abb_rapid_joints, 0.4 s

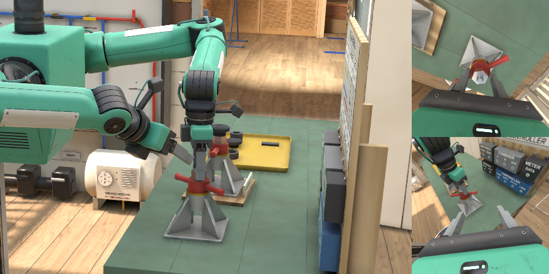R joints 34 105 -35 134 -50 33 -39, 445 -310 1134, 47 67 -58, 82 -57 0, 78. L joints 100 7 -100 99 -82 81 103, 484 -87 1023, 1 1 -100, 21 -98 -1, 51. Torso joints 663. Camera 616 -1631 1559, -7 96 -28, 100 9 3
T_ROB_R: MoveAbsJ [34.0,104.7,-34.8,133.9,-49.8,32.7,-39.3], vmax, fine, tool0;
T_ROB_R: g_MoveTo 78.1;
T_ROB_L: MoveAbsJ [100.4,7.0,-99.5,99.3,-81.5,80.7,102.9], vmax, fine, tool0;
T_ROB_L: g_MoveTo 50.5;
Set_torso [663.4];

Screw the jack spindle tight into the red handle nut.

T_ROB_R: MoveAbsJ [34.0,104.7,-34.8,133.9,-49.7,32.8,-39.3], vmax, fine, tool0;
T_ROB_L: MoveAbsJ [102.9,6.6,-102.1,99.4,-79.3,78.2,148.1], vmax, fine, tool0;
T_ROB_L: g_MoveTo 19.5;
